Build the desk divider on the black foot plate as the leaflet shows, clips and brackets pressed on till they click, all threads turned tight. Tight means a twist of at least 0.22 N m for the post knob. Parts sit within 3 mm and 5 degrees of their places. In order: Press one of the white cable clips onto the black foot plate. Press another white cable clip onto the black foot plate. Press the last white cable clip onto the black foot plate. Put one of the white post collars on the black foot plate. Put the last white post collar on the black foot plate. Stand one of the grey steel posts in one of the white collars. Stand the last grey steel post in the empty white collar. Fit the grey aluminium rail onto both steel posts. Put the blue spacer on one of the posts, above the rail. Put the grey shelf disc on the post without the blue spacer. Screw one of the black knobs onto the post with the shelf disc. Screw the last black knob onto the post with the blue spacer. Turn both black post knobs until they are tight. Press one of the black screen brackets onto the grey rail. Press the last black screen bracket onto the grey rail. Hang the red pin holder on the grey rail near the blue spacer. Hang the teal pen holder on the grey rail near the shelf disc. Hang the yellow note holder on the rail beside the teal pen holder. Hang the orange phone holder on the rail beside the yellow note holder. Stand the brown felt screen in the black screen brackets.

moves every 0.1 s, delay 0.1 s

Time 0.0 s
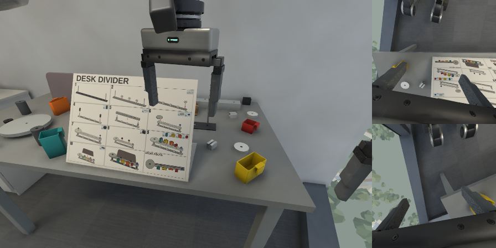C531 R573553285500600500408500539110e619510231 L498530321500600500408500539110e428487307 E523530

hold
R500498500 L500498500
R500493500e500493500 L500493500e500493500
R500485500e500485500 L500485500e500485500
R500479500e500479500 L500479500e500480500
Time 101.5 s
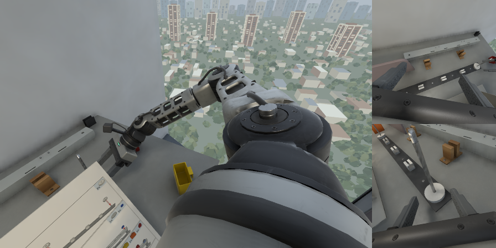C538 R434612336429558460451500587068e535543353 L374532234465569563587500549110e420507134 E441538

E655500
E666500
E670500
E668500
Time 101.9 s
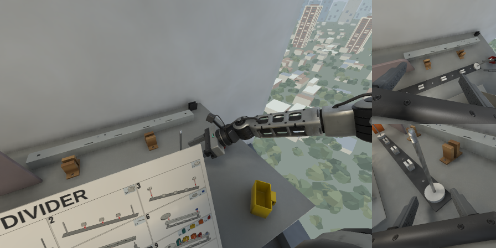C538 R514612354419558513516500599068e603543304 L403532311511569571599500484110e377507204 E479538

R500499500 E660500
E645500
E624500
E599500
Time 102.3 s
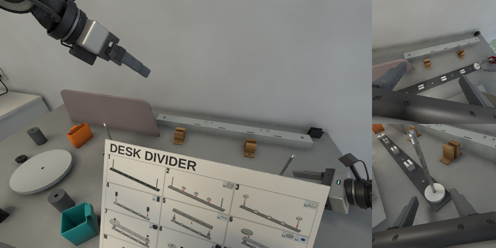C538 R589612317445558561574500567068e627543223 L476532354554569548567500425110e388507288 E518538

E570500
E540500
hold
hold
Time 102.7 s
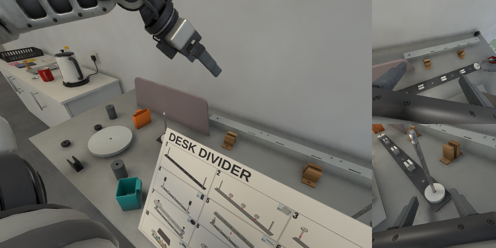C538 R610612287466558574591500542068e619543186 L513532356565569530542500409110e410507318 E535538

hold
hold
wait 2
L496502502500498500500
L492506506500496500500e495511500
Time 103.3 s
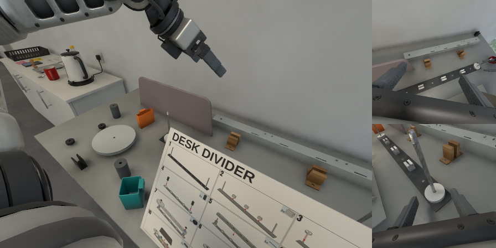C538 R611612286467558575591500541068e618543184 L515532355566569529541500409110e411507319 E536538

L484511511500493500500e492519500
L476515517500490500460e488528499
L468520522500487500460e485531495
L463525525500484500460e483532491
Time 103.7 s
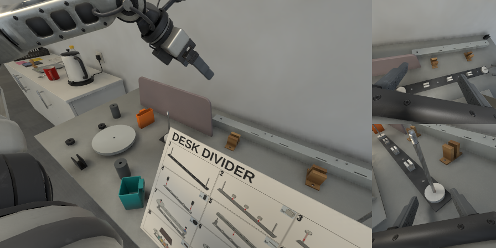C538 R611612286467558575591500541068e618543184 L507537361562569537552500414089e407515319 E536538

L460526527500482500489e484528488
L459526528500482501500
L459526528500482501500
L458527527499482500500
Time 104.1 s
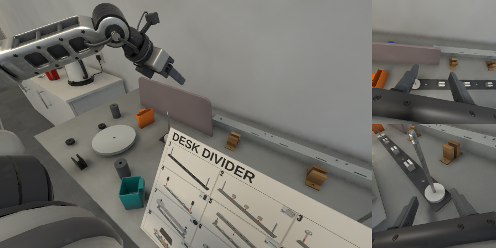C538 R611612286467558575591500541068e618543184 L489548373550570552572500431063e400528314 E536538

L458527527499482500500
L458526527500482500500
L458526527500482501500
L458526526500482501500
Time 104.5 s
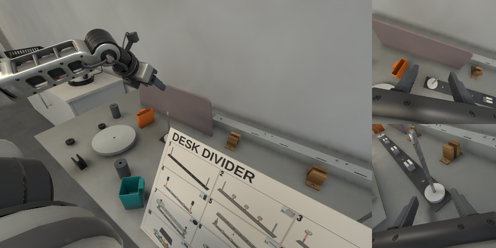C538 R611612286467558575591500541068e618543184 L471560385534570563588499453063e396535309 E536538

L458526526500481500500
L458526526500481500500
L458526526500482500500
L458526525500482501500
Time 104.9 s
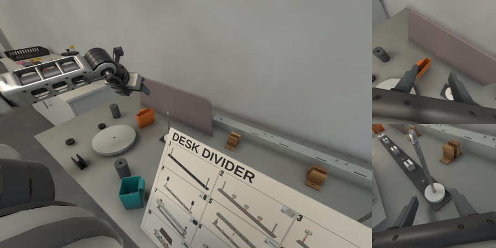C538 R611612286467558575591500541068e618543184 L452571396516570569598499479063e394537306 E536538

L458526525500482501500
L459525525500482500500
L458526525500482500500
L458526525500482500500
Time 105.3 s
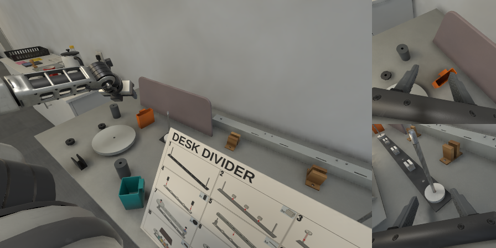C538 R611612286467558575591500541068e618543184 L434583407496571571600500506063e396535309 E536538

L458526524500483500500
L460524523500483500500e517494521
Re499502499 L466521519500485500500e518498519
Re500498502 L473517516500488501500e516503517
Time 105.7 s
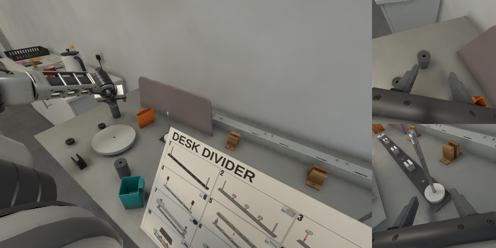C538 R611611286467558575591500541068e618543184 L416593418478571567595500531063e402531316 E536538

L481512511500492500500e512503512
L489508506500495500500
L496502503
L499501501500499500500
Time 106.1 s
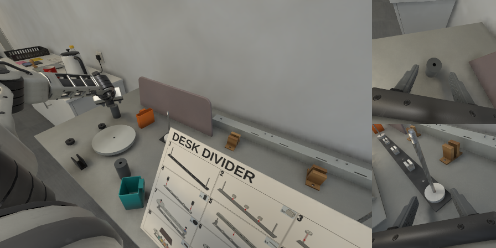C538 R611612286467558575591500541068e618543184 L409598422471571564591500541063e407532322 E536538

hold
hold
L499503502
L498506505
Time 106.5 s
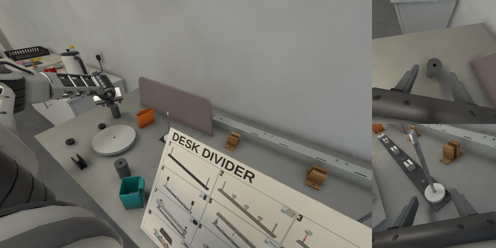C538 R611612286467558575591500541068e618543184 L409598422471571564591500542063e408532322 E536538

L497512509
L496516512
L495517512
L496514510
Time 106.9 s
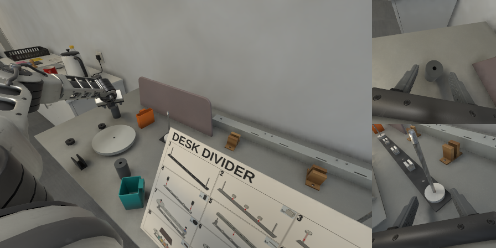C538 R611612286467558575591500541068e618543184 L407604426471571564591500542063e413534326 E536538

L496512509
L496512509
L497510507
L498507505
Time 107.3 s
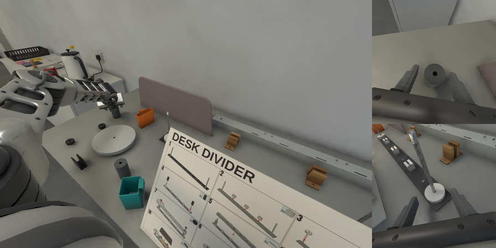C538 R611612286467558575591500541068e618543184 L405610430471571564591500541063e420538330 E536538

L499504503500500501500
hold
hold
L499499500
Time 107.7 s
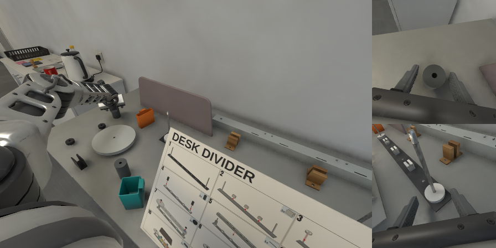C538 R611612286467558575591500541068e618543184 L405611431470571564591501541063e423541331 E536538

hold
L500500500500500500471
L500500500
hold
hold
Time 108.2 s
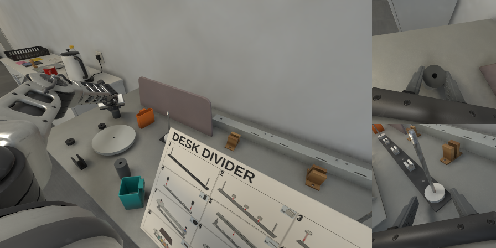C538 R611612286467558575591500541068e618543184 L405611431470571564591501541039e423541331 E536538

L500499500
L500496500500500500493
L500490500
L499483500
L500478499
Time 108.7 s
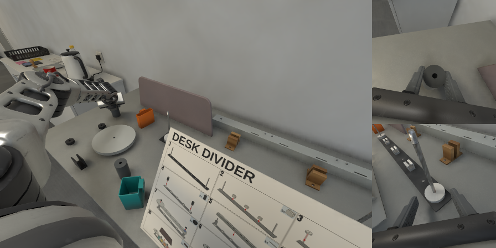C538 R611612286467558575591500541068e618543184 L405608431470571564591501541039e422539331 E536538

L500480500
L500487500
L500494500
hold
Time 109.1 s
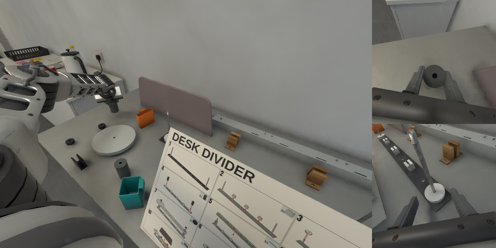C538 R611612286467558575591500541068e618543184 L405601431470571564591501541039e418536329 E536538

hold
hold
L502497499
L506492497
L511484494
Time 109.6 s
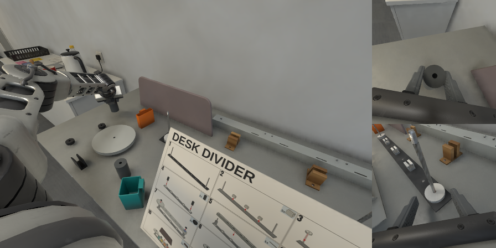C538 R611612286467558575591500541068e618543184 L406600431470571564591501541039e418535329 E536538

L517478491
L523471489
L527465487
L530463485
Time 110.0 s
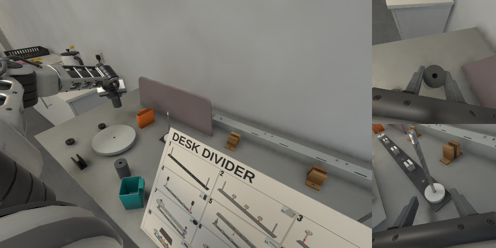C538 R611612286467558575591500541068e618543184 L414590427470571564591501541039e412531325 E536538

L532464484
L535467483
L538471481e501492500
L541477480e504492503
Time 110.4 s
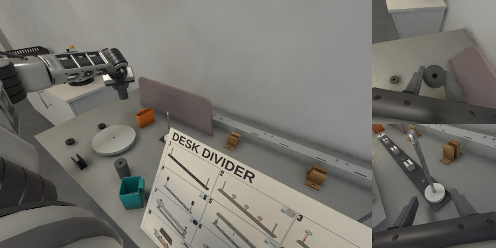C538 R611612286467558575591500541068e618543184 L428575419470571564591501541039e408529322 E536538

L544483479e507493505
L545489478e510492507
L546494478
L546497477
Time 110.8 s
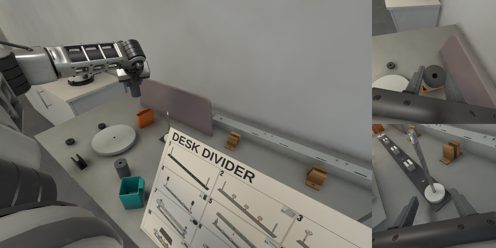C538 R611612286467558575591500541068e618543184 L447568410470570565591501541039e411525324 E536538

L546500477
L545501477
L544500479
L537500481e523492511
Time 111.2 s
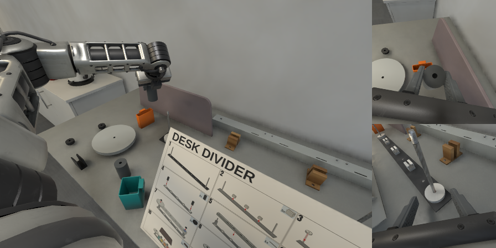C538 R611612286467558575591500541068e618543184 L467568400470571564591501541039e419523329 E536538

L530500485e519492508
L520499490
L512500494
L506500497
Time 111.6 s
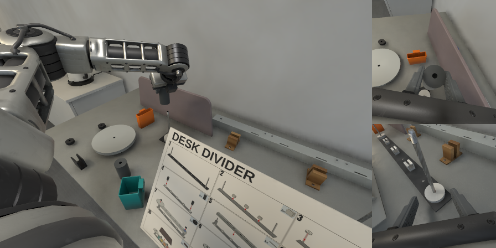C538 R611612286467558575591500541068e618543184 L478567394470571564591501541039e427520333 E536538

hold
hold
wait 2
L500500497
L501501492
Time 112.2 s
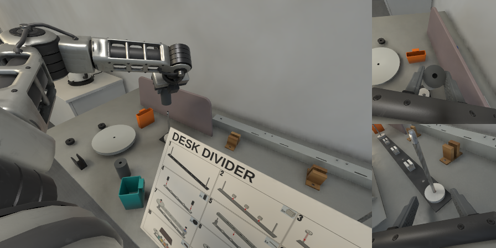C538 R611612286467558575591500541068e618543184 L479568394470571564591501541039e428520333 E536538

L503503486
L504505481
L503506484
L502507489
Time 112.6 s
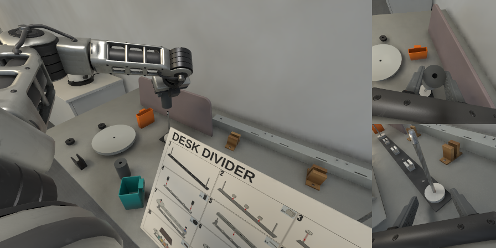C538 R611612286467558575591500541068e618543184 L480569388470571564591501541039e428520333 E536538

L501509495
L500509498
L500509500
L500509500
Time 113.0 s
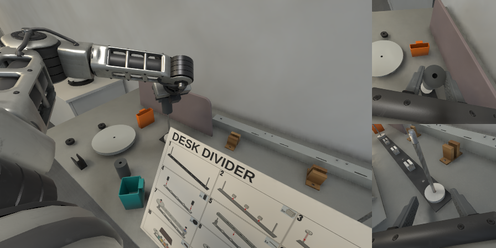C538 R611612286467558575591500541068e618543184 L481573386470571564591501541039e428521333 E536538

L500508500
L500506500
L500503500
hold
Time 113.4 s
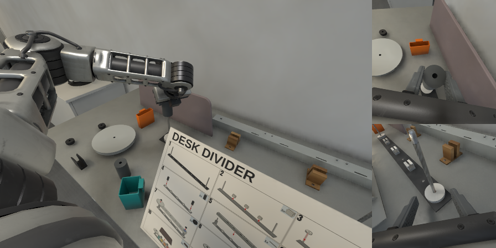C538 R611612286467558575591500541068e618543184 L481575386470570564591500541039e428522334 E536538

hold
L500502500
L500500500
L500499500
L501497500
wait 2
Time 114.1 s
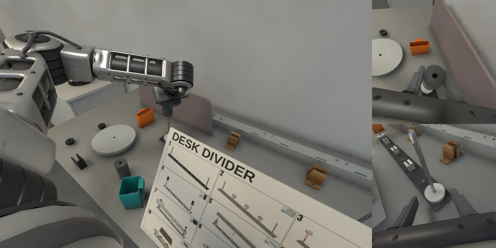C538 R611612286467558575591500541068e618543184 L481575385470571564591501541039e428522334 E536538

L500501500
L500502500
L500503500
L500503500
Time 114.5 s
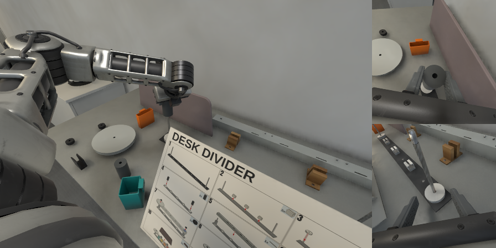C538 R611612286467558575591500541068e618543184 L481575386470571564591501541039e428522334 E536538

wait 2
L500500499
hold
L500501500
L500504500
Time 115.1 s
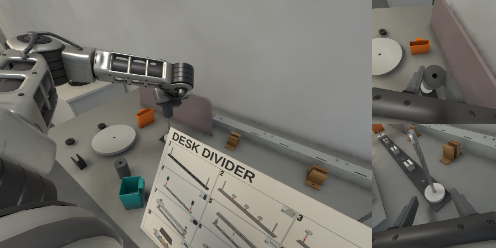C538 R611612286467558575591500541068e618543184 L481576385470571564591501541039e428523334 E536538

L500510500
L500518500e504504502
L500525500e506505503
L500528500e506508503
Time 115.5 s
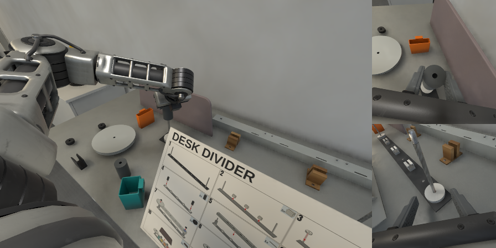C538 R611612286467558575591500541068e618543184 L481581385470571564591501541039e429524334 E536538

L500529499e506510503
L500528499e507510503
L500527500e508510503
L500527500e508509503
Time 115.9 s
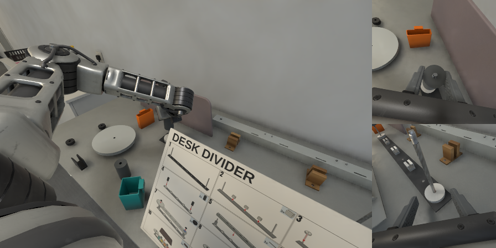C538 R611612286467558575591500541068e618543184 L481594385470571564591501541039e432528336 E536538

L500524500
R500500500 L500518499
L500513499
L500508500
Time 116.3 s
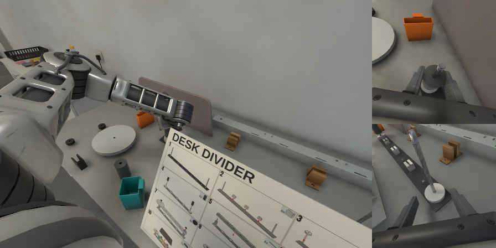C538 R611612286467558575591500541068e618543184 L481604385470571564591501541039e435532337 E536538

L500506500
L500504500
hold
hold
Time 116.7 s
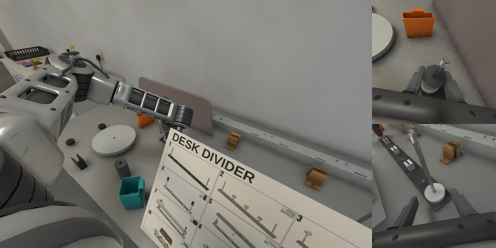C538 R611612286467558575591500541068e618543184 L481607386470571564591501541039e436533337 E536538

L500500500
L500500500500500500516
hold
hold
